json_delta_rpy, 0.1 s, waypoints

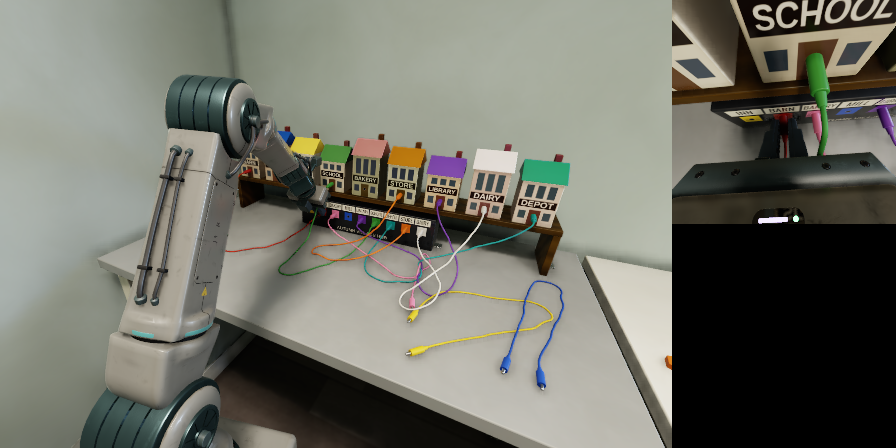R 719 -21 65, 64 -15 -76, -24 -97 0, 10. Base. Camera -113 -253 430, 88 19 -43, 22 -98 1

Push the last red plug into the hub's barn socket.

{"arm": {"position": {"x": -1.0, "y": 0.1, "z": -0.1}, "rotation": {"roll": -0.3, "pitch": -0.3, "yaw": -0.1}, "grip": 0.22}, "base": {"forward": -0.3, "left": 0.0, "turn_left": 0.0}}
